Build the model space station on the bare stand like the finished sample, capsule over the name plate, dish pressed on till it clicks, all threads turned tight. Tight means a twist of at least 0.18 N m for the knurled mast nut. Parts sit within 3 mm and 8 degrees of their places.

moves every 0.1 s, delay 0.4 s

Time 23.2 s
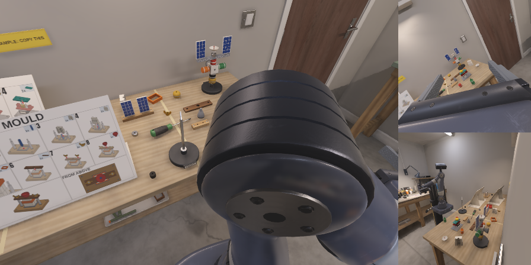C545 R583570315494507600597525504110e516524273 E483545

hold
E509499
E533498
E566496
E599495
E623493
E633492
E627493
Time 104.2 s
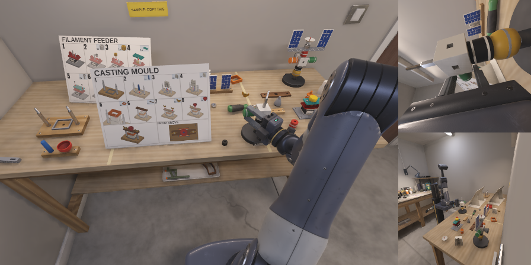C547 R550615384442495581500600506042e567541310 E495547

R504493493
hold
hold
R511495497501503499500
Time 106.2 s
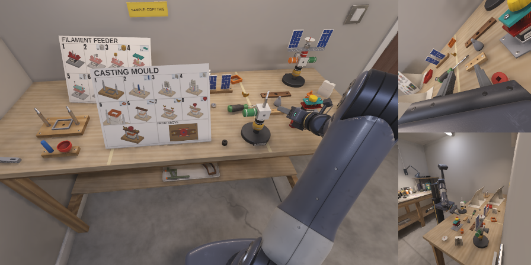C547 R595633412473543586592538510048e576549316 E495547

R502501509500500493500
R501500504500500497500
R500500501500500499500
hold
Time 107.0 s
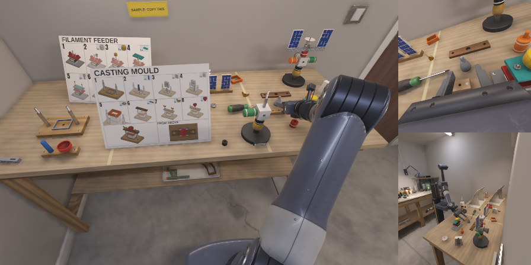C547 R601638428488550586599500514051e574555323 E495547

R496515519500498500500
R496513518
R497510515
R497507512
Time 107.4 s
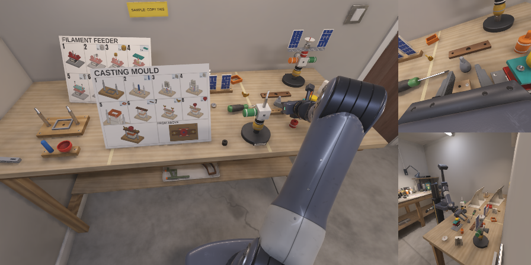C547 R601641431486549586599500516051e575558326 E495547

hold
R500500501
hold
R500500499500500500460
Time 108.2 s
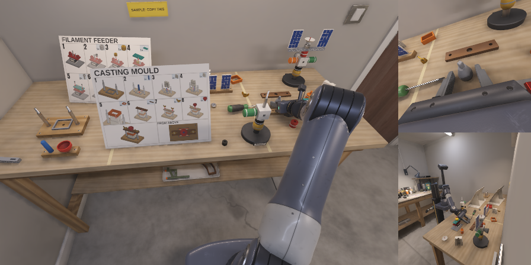C547 R600646439486549586599500516040e575565331 E495547

R500500499500500500500
hold
hold
R500488499
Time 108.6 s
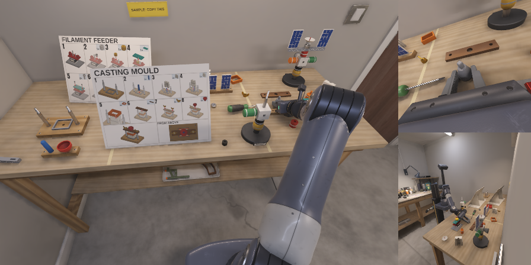C547 R599646439486549586599500517033e575565331 E495547

R500476497500500501500
R499467485499501503500
R499466471497502506500
R496467458496502508500
R493471451495502509500
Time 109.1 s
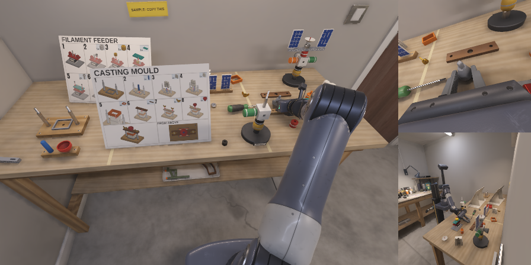C547 R599641439485549586599500517033e574562329 E495547

R490474447495502510500
R487477447495502511500
R484480446495502511500
R482482446494502510500
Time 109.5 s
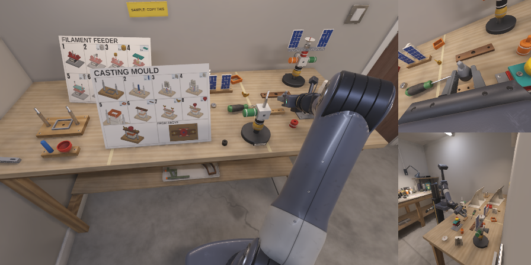C547 R597626420482552583598514512032e571547317 E495547

R479484446494502510500
R476487447494502510500
R467490452494500511500
R459492458494498511500
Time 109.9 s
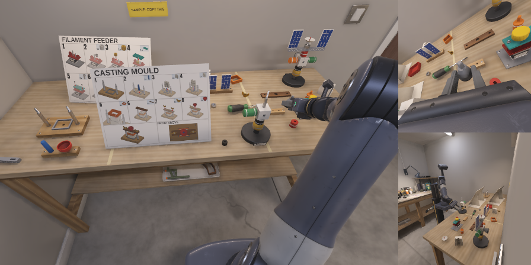C547 R591619400478555580596527508032e565534300 E495547

R451494466494495511500
R445495473493492511500
R441496478492490511500
R439496482492488511500
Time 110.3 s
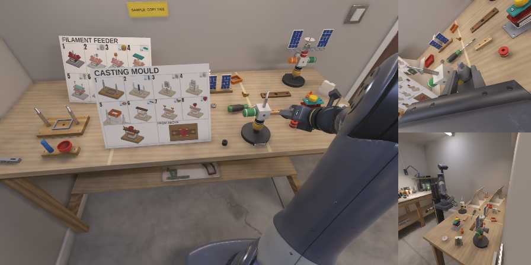C547 R577614379470558576590542504032e555526285 E495547

R438496483492487510500
R440496482492486509500
R440496478491485509500
R441497474489485509500
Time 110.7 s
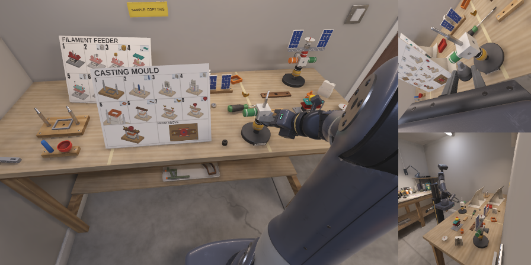C547 R553612369451559565582557510033e547523278 E495547

R444497471488485508500
R447496467488485507500
R449496462487485505500
R453496458486485504500
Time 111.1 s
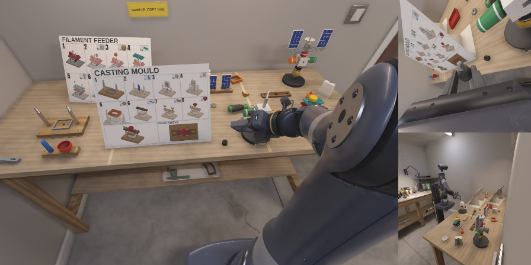C547 R527611360433559544571568516033e543523274 E495547

R456497454485484503500
R460496450485484503500
R465496447484484501500
R469496445483484499500
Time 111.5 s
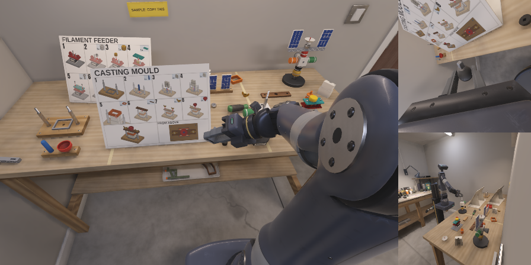C547 R506610344422560517562577517033e540522270 E495547

R474496441483483497500
R480495439483483496500
R487495441483484495500
R492496445485485493500
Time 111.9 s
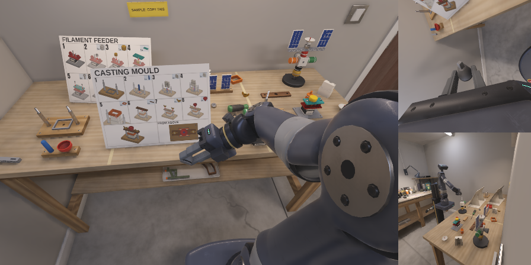C547 R490608322421559485558581512033e538522265 E495547

R497497458489488494500
R500497473492492496500
R501498488496495498500
hold
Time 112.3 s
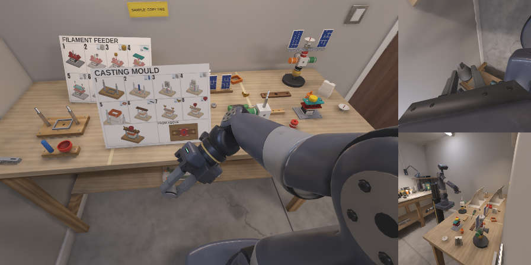C547 R484607297433558454563578507033e540522259 E495547

hold
hold
hold
hold
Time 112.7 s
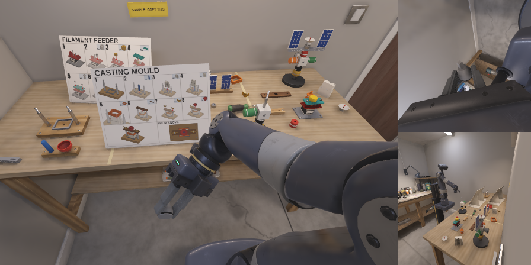C547 R484606290439557445565575507033e540522259 E495547

R501500500
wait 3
B502496500
B506489500
B511481500
B516474500
B520466500
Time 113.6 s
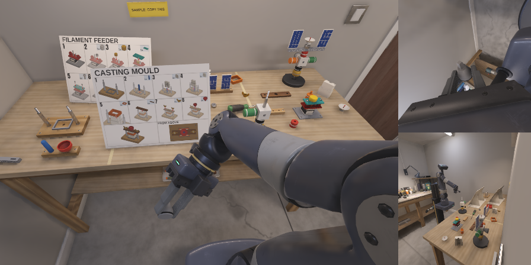C547 R484606290439557445565575507033e541522259 E495547

B523460500
B526454501
B529450501
B532446500
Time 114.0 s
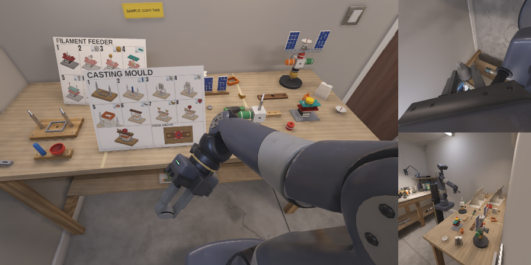C547 R484606290439557445565575507033e541522259 E495547

B533443500
B535440500
B535439500
B535439500
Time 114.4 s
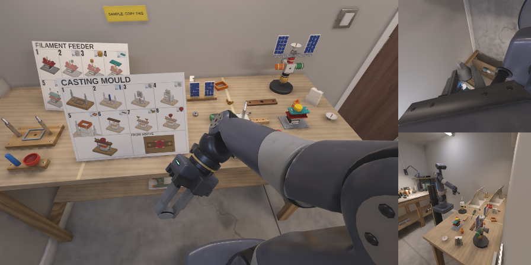C547 R484606290439557445565576507033e543522261 E495547

B534441501
B534443501
B532446500
B529450500
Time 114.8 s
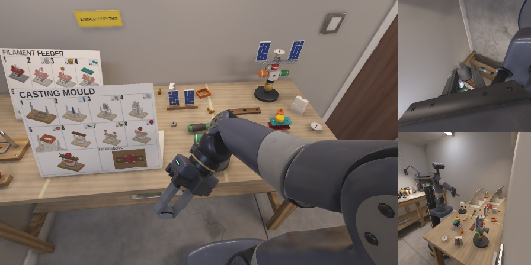C547 R484606290439557445565576507033e543522261 E495547

B526455500
B523460500
B519466500
B515474501
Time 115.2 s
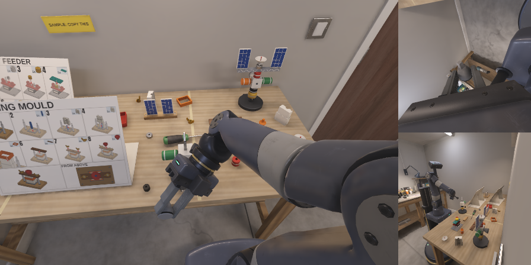C547 R484606290439557445565576507033e542522260 E495547

B510482501
B506490500
hold
hold
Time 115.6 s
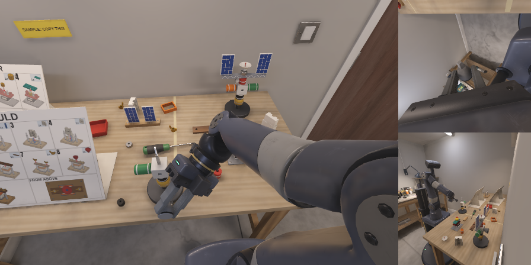C547 R484606290439557445565576507033e541522259 E495547

hold
hold
R494504508
R485508516
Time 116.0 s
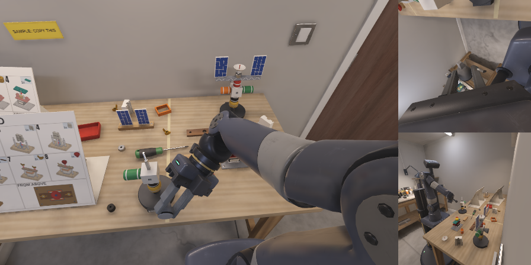C547 R484606290439557445565576507033e540522259 E495547

R477514523
R474518526
R477517522
R483513515
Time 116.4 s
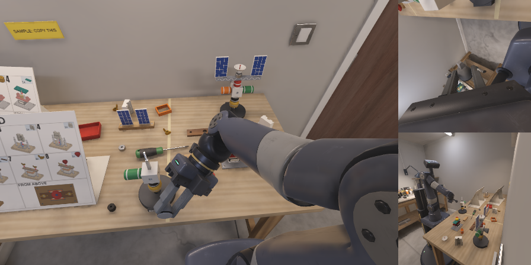C547 R481608293440557445565575507033e538522264 E495547

R489508509
R494505505
R497502502500501500500
hold
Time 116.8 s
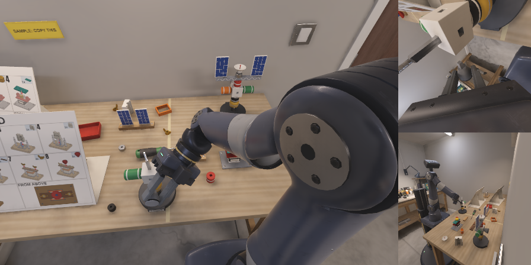C547 R471615302440557444565575507033e531523279 E495547

R501500500
hold
hold
hold
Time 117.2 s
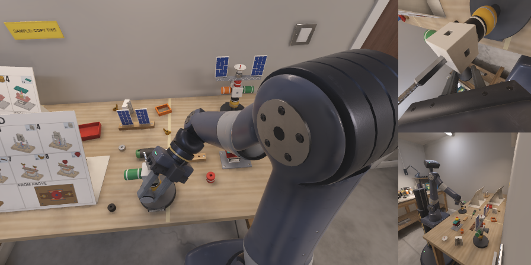C547 R469616304439557445565575506033e530524281 E495547

hold
R503500502
R504501505
R503501506
R501501505
R500500505
R500500505
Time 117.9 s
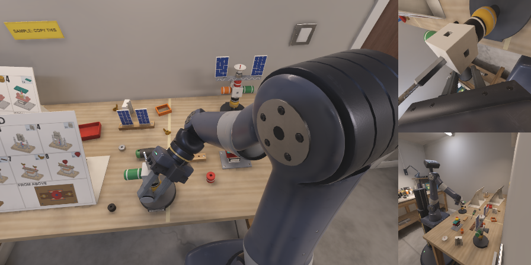C547 R470616305439557445565575506033e530524282 E495547

hold
hold
R501500505
R500500508
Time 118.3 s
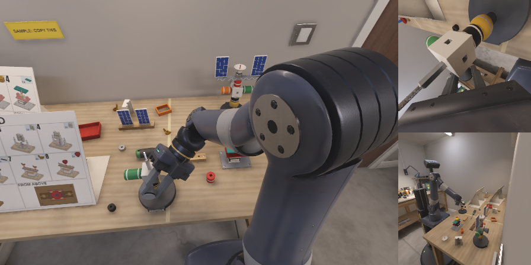C547 R470617307439557445565575506033e529525284 E495547

R500500508500499500500
R501500506
R501500504500499500500
hold
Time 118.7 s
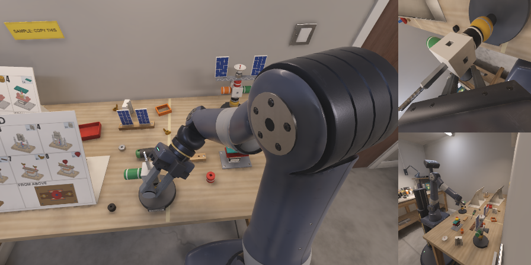C547 R470617309439557445565575506033e529525285 E495547

hold
R500500501
R500500502
hold
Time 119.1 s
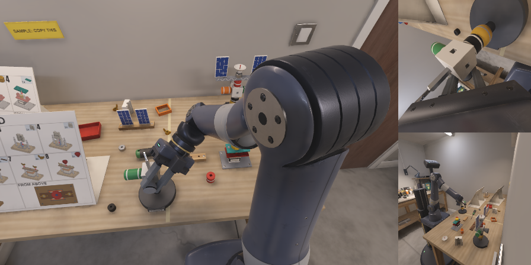C547 R470617311440557444565576507033e528526287 E495547

hold
R500500501
R500500500501500500513
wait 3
R502498500
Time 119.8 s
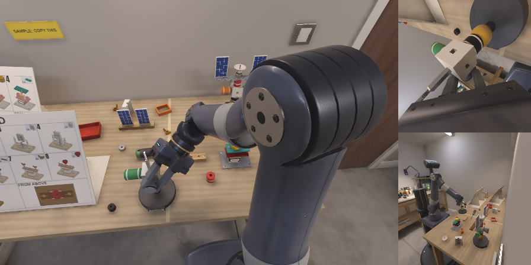C547 R470617311440557444565575507039e528526287 E495547

R508493505
R515486511
R520480516
R522477518
R518481515
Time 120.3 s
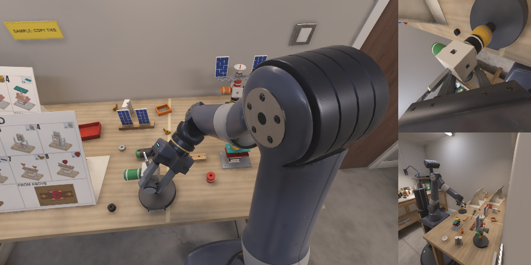C547 R471616311440558444565575508046e529525287 E495547

R512486509
R505493504
R502498501
hold
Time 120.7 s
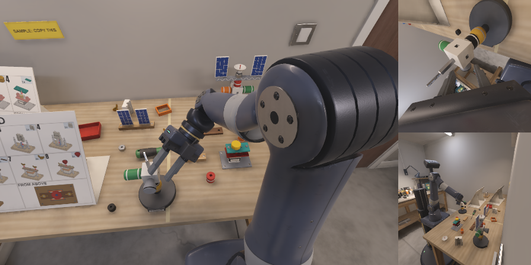C547 R479608318440558444565575508046e532525285 E495547

hold
hold
hold
R502496511502502501500
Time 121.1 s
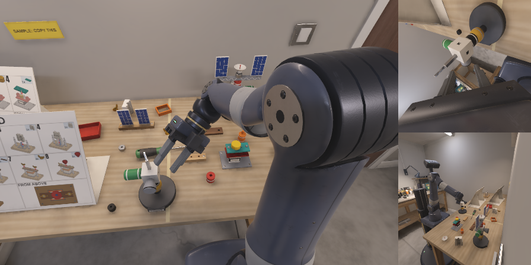C547 R481605320440557444565575508046e533525285 E495547

R503492524505505503500
R498488539511509508500
R490485549516511513500
R483484553519512516500
R478485553520514518500
R477485552521516518500
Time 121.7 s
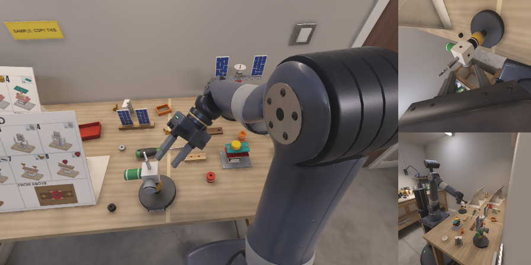C547 R481603329433558454561578509046e534525286 E495547

R478485553522517517500
R483486554522520515500
R489489556521523513500
R498492559519526509500
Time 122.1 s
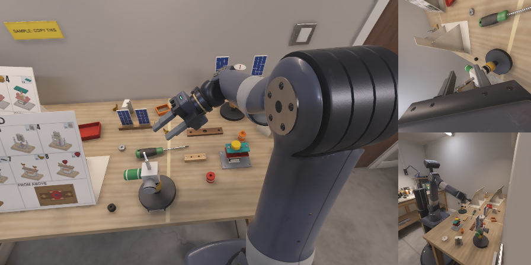C547 R473597349416550480546586521046e534526290 E495547

R507497560517528505500
R517505558514530501500
R527514554510531497500
R535523545505531493500
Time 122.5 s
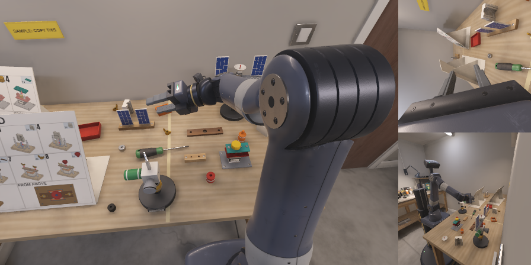C547 R467592374407532520537585536046e533527293 E495547

R539532536500530490500
R540540524495527487500
R539545512490523486500
R533544501487518488500
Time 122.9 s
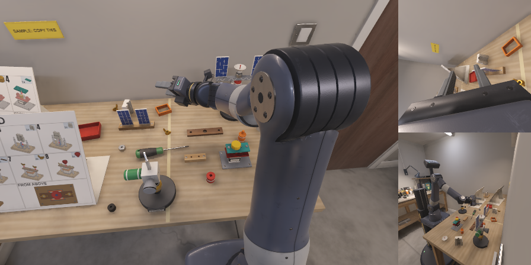C547 R477597400430526566556577529046e531529297 E495547

R525539494487513490500
R516528493490508493500
R509515495494504496500
R504506497
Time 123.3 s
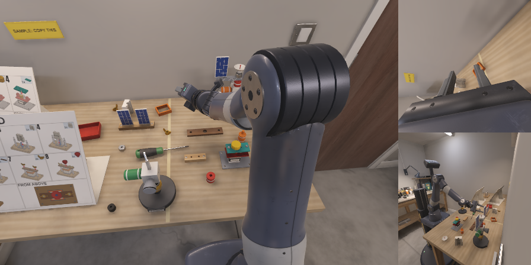C547 R492612407459542581573568502046e529530300 E495547

hold
hold
hold
hold
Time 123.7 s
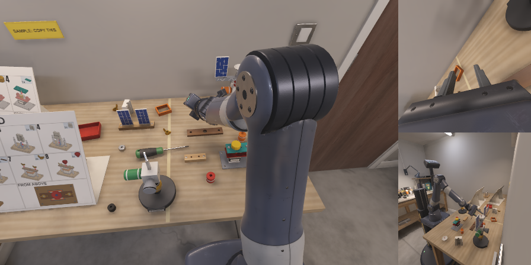C547 R498623405471555578578561486046e529531302 E495547

hold
R501499499
hold
R501499499
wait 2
B497503500
B489511500
B478522499
B469532499
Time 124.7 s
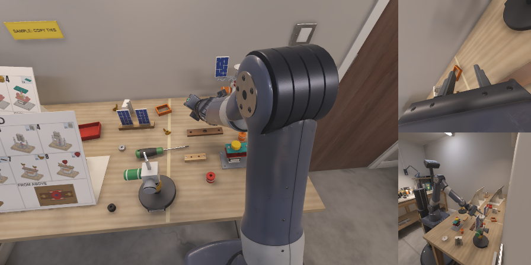C547 R498623405471555578578560486046e529531301 E495547

B464538499
B463538500
B467534500
B475527499
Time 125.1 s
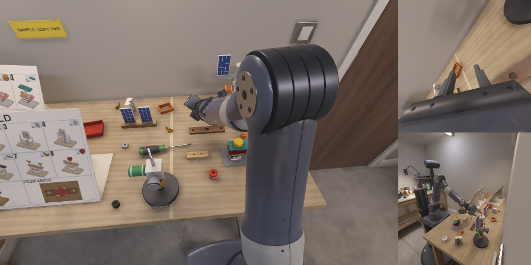C547 R497623405471555578578561486046e526531298 E495547

B485516499
hold
hold
hold
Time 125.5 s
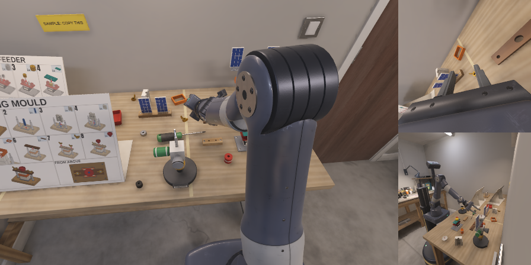C547 R498623405471555578579560486046e528531301 E495547

hold
hold
hold
R507503503498503498500
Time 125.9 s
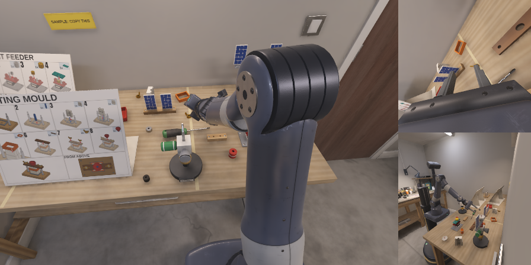C547 R498623405471555578578560486046e528531301 E495547

R514508507495507496500
R521512511492511493500
R528515513490514491500
R533514513490516489500
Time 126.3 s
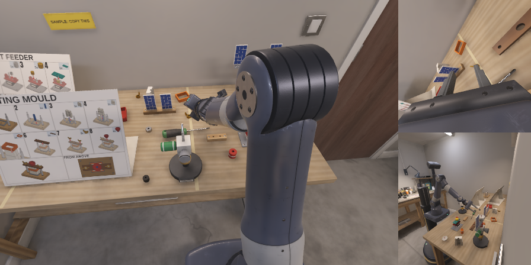C547 R499623406473557578579559484046e528531302 E495547

R537511512491518488500
R538509510493519488500
R539508508494520488500
R537507505496520488500
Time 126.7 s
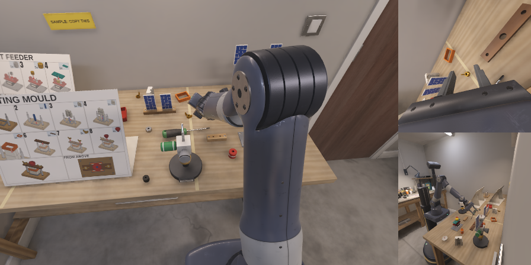C547 R510630411496569572580545461046e527534307 E495547

R536506502497519488500
R536506499497520487500
R537505497498521486500
R536505495499520485500
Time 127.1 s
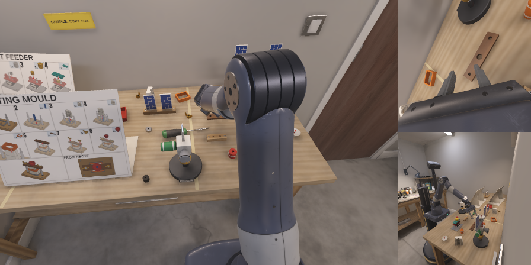C547 R526634414527574562572527436046e525539314 E495547

R534505493499520485500
R532505490500520484500
R529504488500519484500
R525503486501518484500
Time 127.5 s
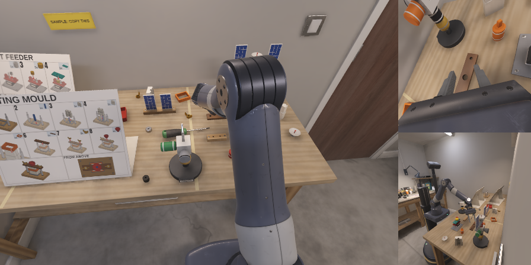C547 R539636414554568549556514418046e523545322 E495547

R521501486501517484500
R515500488501513486500
R510500491501509490500
R506499493502506493500
